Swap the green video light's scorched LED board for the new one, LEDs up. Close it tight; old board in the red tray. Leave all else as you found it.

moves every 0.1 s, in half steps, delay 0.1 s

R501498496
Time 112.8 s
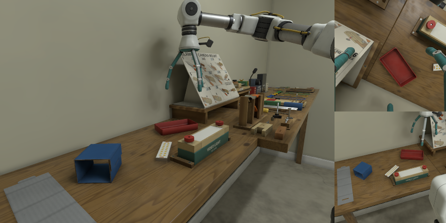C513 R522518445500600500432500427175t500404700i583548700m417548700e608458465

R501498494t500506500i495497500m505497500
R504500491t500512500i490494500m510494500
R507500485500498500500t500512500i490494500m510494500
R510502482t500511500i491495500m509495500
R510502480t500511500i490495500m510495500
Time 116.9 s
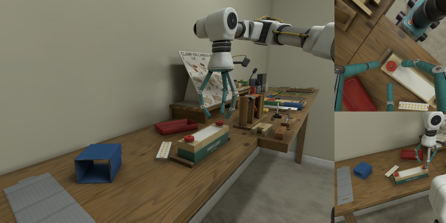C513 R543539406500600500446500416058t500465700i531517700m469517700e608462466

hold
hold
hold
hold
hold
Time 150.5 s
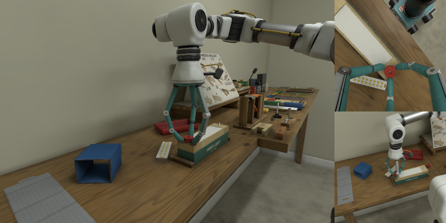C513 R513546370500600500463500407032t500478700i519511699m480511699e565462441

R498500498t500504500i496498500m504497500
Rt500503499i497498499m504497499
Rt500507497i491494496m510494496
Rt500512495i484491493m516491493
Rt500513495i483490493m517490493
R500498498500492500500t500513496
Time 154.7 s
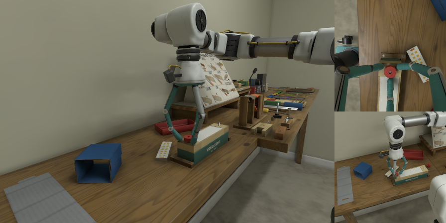C513 R513546370500600500473500596035t500476699i520512699m480512699e562479443

R500498498500654500500
R501498496500652500500
R501498496500652500500
R500500498500652500500
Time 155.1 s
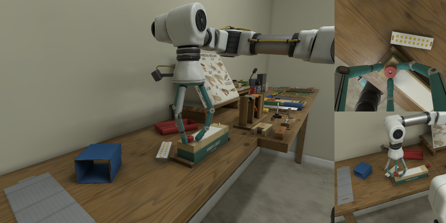C513 R513546370500600500558500581035t500476699i521512699m479512699e563476443

R500500498500654500500
R500498498500654500500
R500498498500654500500
R499498496500654500500
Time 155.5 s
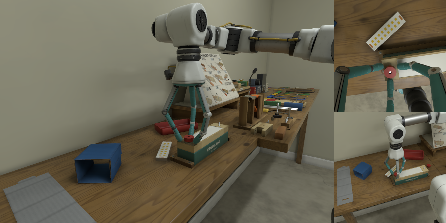C513 R513546370500600500600500506035t500476699i521512699m479512699e563473443

R498498498500654500500e505472497
R499498496500652498500
R501498496500652498500
R500498498500652500500t500501500i499499500m502499500
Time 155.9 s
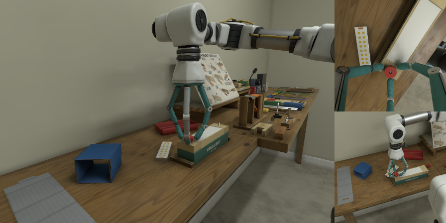C513 R513546370500600500568500426035t500476699i521512699m479512699e564468442

R500498498500654500500t500507500i497498500m504498500
R500498498500646500500t500508500
R500498498500604500500t500503500i497498500m504498500
R501500496500556500500t500498500i497498500m504498500
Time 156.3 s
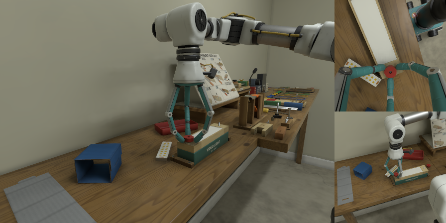C513 R513546370500600500486500401027t500482699i518511699m483510699e565464441

Rt500498500i497498500m503498500
Ri496498500m499500500
Rt500503499i496499499m505497498
Rt500508498i491495497m511494496
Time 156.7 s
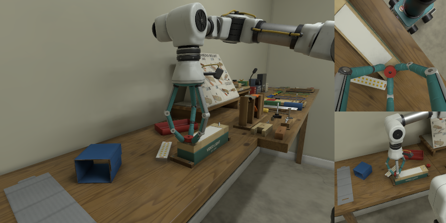C513 R513546370500600500462500407025t500480699i516509699m484509700e565462441

R498498498500474500500t500508498i490495496m512493496
R498498498500426500500t500509497i488494495m514492495
R498498498500382500500t500511497i486492495m516492495
R500498498500358500500t500512496i485491494m517492494
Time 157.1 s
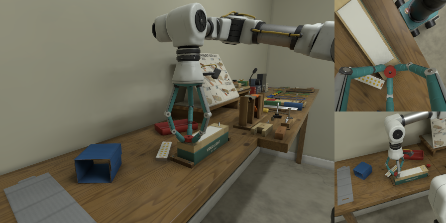C513 R513546370500600500485500401022t500482698i515509699m485508699e565464441

R501498496500350500500i484490494m518492494
R501498496500348500500t500512496i483489493m519491493
R501498496500346500500t500513496i482488492m521491492
R500496498500346500500t500515495i479487491m523490491
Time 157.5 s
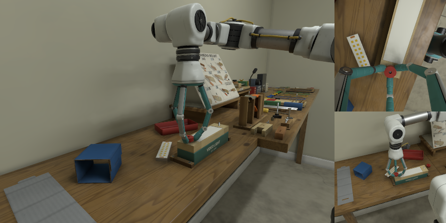C513 R513546370500600499565499424021t500482698i515509699m485507699e564469442

R500498498500346502500t500516495i478486491m525489490e499518504
R500496498500348502500i478486490
R500496498502348502500
R500498498502346502500
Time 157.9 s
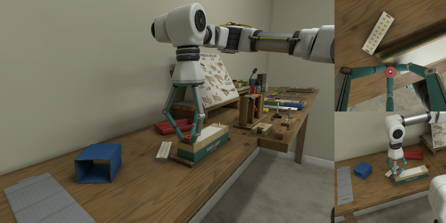C513 R513546370500600499600500503021t500483698i515509699m486507699e563472443

R500498498502346500500
R498496498500346500500
R498496498500348500500m525490490
R498496498500348500500
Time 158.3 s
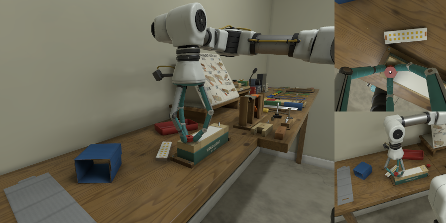C513 R513546370500600500569500572021t500483698i515509699m486507699e563476443

R498496498500346502500
R499496496500346502500
R498498498500346500500i479485491m526491490
R499496496500346500500
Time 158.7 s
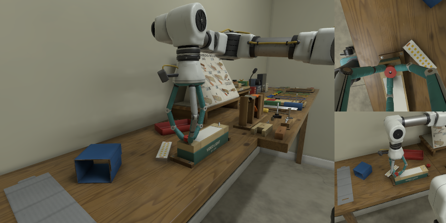C513 R513546370500600500476500597021t500483698i515509699m486508699e562479443

R499496496500346500500
R499496496500346502500
R499498496500346500500t500508498i489493496m513495496e502506502
R499496496500348500500t500501500i499500500m500499500
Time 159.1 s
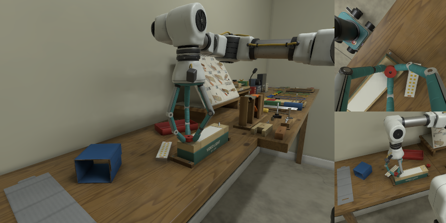C513 R513546370500600500415500552021t500483698i515508699m486508699e562481443

R499496496500374500500t500499500i501501500m499500500
R499498496500420500500t500499500m499501500
R501498496500490500500t500498500i502500500m500502500
R501498496500562500500t500498500i503501500m499503500
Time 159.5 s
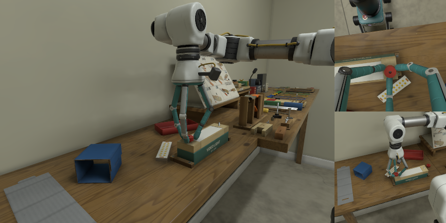C513 R512545370500600500402500479025t500481699i516510699m483508700e562482443

R501498496500616500500t500497500
R501498496500642500500t500500499m499502499
R500500498500650500500t500499500i502501500m497502500
R500500498500652500500t500499501
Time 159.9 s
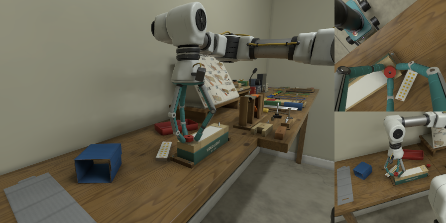C513 R512545370500600500408500540030t500479698i519511699m482511699e562481443

R500500498500654500500t500498501
R501498496500654500500i501501500m499500500
R501498496500654500500t500499500e504482501
R500498498500652500500
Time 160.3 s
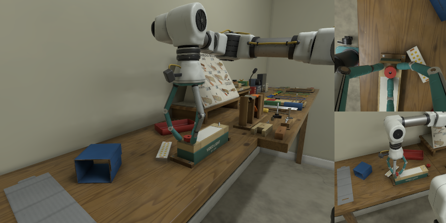C513 R513545370500600500473500596035t500477699i521512699m479512699e562480443

R500498498500652500500
R500498498500654500500
R498498498500654500500
R501498496500654500500
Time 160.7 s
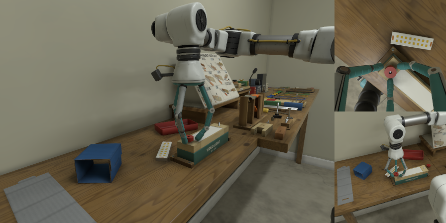C513 R513545370500600500558500581035t500476699i521512699m479512699e563476443

R501498496500654500500
R500498498500652500500e504476499
R498498498500652500500
R500498498500652500500
